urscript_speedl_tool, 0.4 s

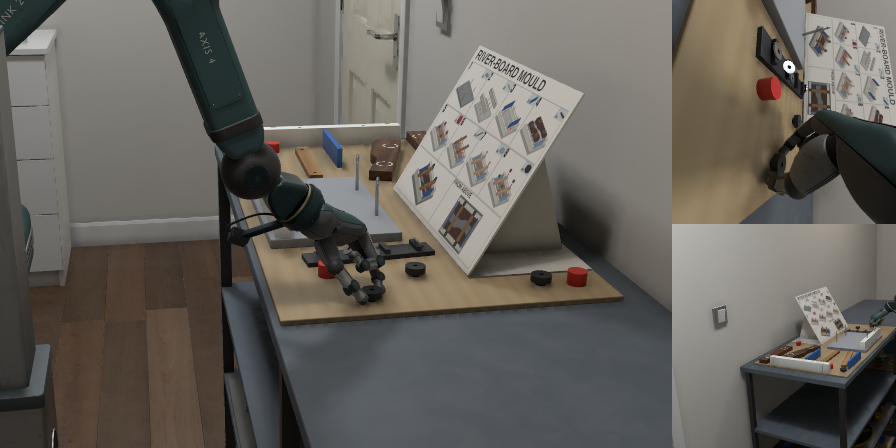R 53 513 1176, 48 81 -34, 58 0 82, 14, tips 15 27 123, 16 69 125, 6 44 69. Base. Camera 1405, 1 34 94, 100 -2 0

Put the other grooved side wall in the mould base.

speedl(in_tool([-0.015, 0.000, -0.022, 0.00, 0.00, 0.00]), a=5)
rq_move(195)
set_thumb([-0.002, -0.014, 0.002])
set_index([-0.003, 0.014, 0.004])
set_middle([0.000, 0.000, 0.007])
set_base([0.000, 0.000, 0.000])
